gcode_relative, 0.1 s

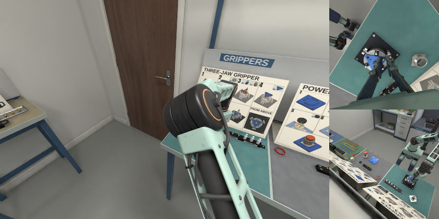R 538 200 85, 2 0 -100, 59 80 1, 15. Base. Camera -5 179 605, 70 41 -59, 51 -86 0

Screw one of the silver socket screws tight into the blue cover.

G4 P0
